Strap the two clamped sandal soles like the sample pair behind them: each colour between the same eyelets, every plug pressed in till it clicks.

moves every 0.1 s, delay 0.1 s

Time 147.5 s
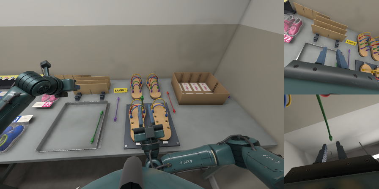C541 R501582327483450585402500481030e583592287 L414584359496567574599494511031e382576258

R495501522497500501500
R495501524
R496501520499500500470
R498500512e497495506
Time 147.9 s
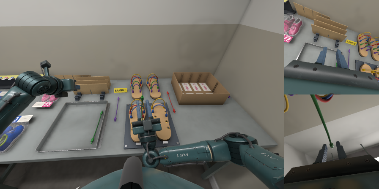C541 R499582337484452586402499481025e581591289 L414584359496567574599494511031e382576258

Re500496504
hold
hold
hold
R499500500499500499500
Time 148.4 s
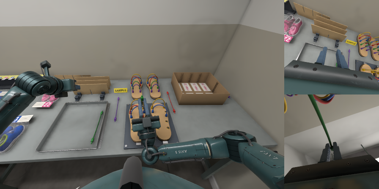C541 R499582338484452586402499481012e580590290 L414584359496567574599494511031e382576258

R495502500499501493500
R491503500499503485500
R486506499498505475500
R482508498498507468500e497495507
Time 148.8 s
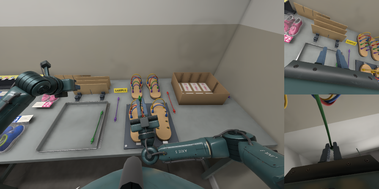C541 R495583338478458588403521485012e580589291 L414584359496567574599494511031e382576258

R480509497500507464500e494493510
R479508497501507462500e492493510
R480509496502507461500e490493509
R482510496503507461500e489493509
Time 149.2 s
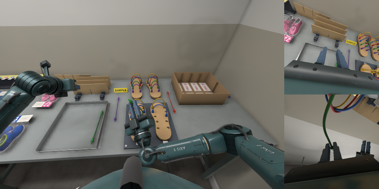C541 R486587336467472590429570496012e577586295 L414584359496567575599494511031e382576258

R484512496504506461500e489492510
R485514496505504461500e489492510
R487515495505503461500e490490510
R489516495506502461500e490489510
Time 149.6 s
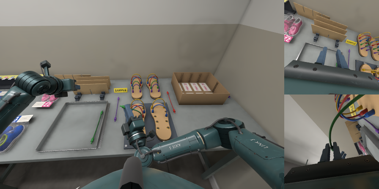C541 R480593334461487591480598506012e572582299 L414584359496567574599494511031e382576258

R491517494505500460500e491488510
R493518494504499460500e492486511
R496518494504498461500e491485511
R498518493503498461500e491484511
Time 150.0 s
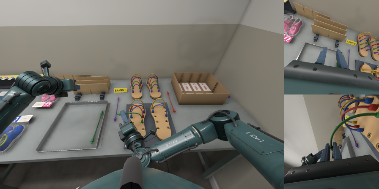C541 R477600332457503590532594513012e569578303 L414584359496567574599494511031e382576258

R501518492501497460500e490483510
R504518492500497460500e489482510
R507518492499497460500e487483510
R511518491497498461500e485484509
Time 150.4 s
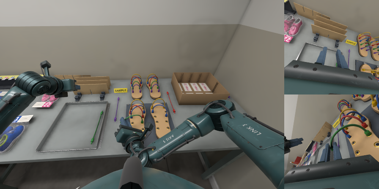C541 R479609328463529588583552518012e563569308 L414584359496567574599494511031e382576258

R513516491496499463500
R514513492496500467500
R512509494496500474500
R509506496497501482500
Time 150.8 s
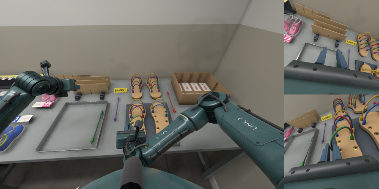C541 R484615324481548586598508517012e557563311 L414584359496567574599494511031e382576258

R505503498498501491500
R502501499
R501500500500500500500
R500500500
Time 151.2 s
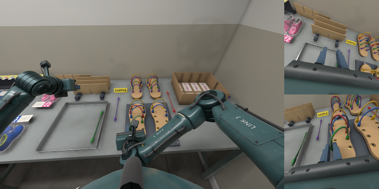C541 R486615324486551585599500517012e556563311 L414584359496567574599494511031e382576258

hold
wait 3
R501500512
R502501525
R503502530
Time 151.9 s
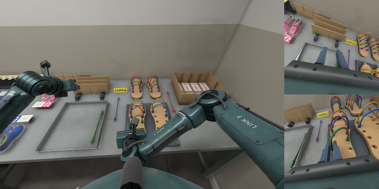C541 R486616329486550585599500516012e558562311 L414584359496567574599494511031e382576258

R503504527
R501506518
R500507508
R500507503
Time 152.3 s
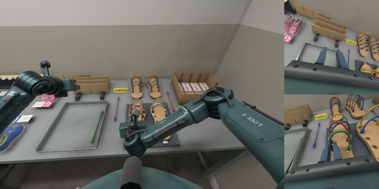C541 R487618337486550585599500516012e560561311 L414584359496567574599494511031e382576258

R500507501
R500510501
R501513500
R501513499
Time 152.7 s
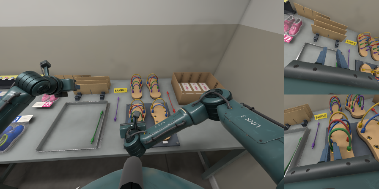C541 R486619338486549586599500516012e559562312 L414584359496566575599494511031e382576258

hold
hold
hold
R500507500
R500503501497500499510e498494502
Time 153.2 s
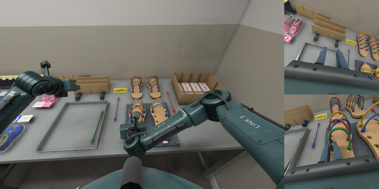C541 R486620338486548586599500516012e559563311 L414584359496566575599494511031e382576258

R500502501498500499507e498494502
R499499501e500497501
Re501500500
hold
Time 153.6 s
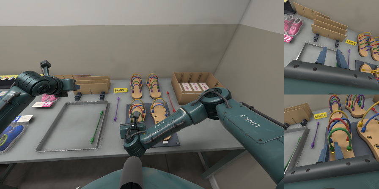C541 R486620338486550586599500516019e559561311 L414584359496567575599494511031e382576258

R500495499
R500490498
R500490499
R500494499
